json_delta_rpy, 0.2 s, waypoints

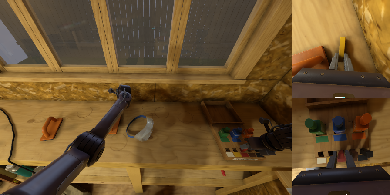R 386 -504 1071, 26 -1 -96, -2 -100 0, 24. L 687 188 1018, 15 30 -94, 90 -44 0, 15. Base. Head 0 43. Camera 139 -3 1645, 73 0 -69, 0 -100 0

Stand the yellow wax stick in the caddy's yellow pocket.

{"right": {"position": {"x": 0.2, "y": -0.2, "z": 2.9}, "rotation": {"roll": -0.1, "pitch": 0.3, "yaw": 0.0}}, "left": {"position": {"x": -4.8, "y": 1.1, "z": 19.0}, "rotation": {"roll": 0.1, "pitch": -0.2, "yaw": 0.3}, "grip": 0.12}, "base": {"forward": 0.6, "left": 0.2, "turn_left": 0.0}, "head": {"pan": 0.3, "tilt": 0.0}}
